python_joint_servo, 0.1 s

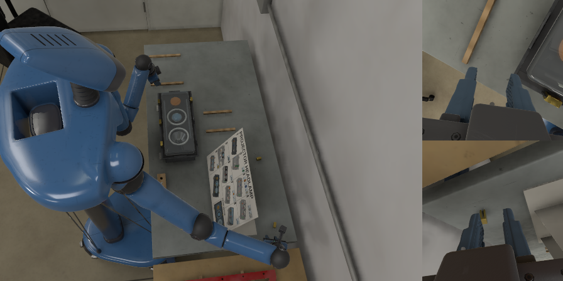R joints 39 42 51 32 -99 81, 591 -477 67, 24 48 -84, -89 45 0, 28. L joints 45 -2 138 0 -114 -43, 331 466 158, 27 26 -93, 7 -96 -26, 40. Torso joints 680. Base. Camera 130 -746 1587, 21 47 -86, 94 -33 6
right.servo_j([0.679, 0.726, 0.892, 0.562, -1.726, 1.414])
right.gripper.move(0.028)
left.servo_j([0.787, -0.031, 2.413, 0.002, -1.996, -0.750])
left.gripper.move(0.040)
torso.move(0.680)
base.move(0.000, 0.000, 0.000)

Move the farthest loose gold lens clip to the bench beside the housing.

right.servo_j([0.637, 0.712, 0.856, 0.658, -1.603, 1.519])
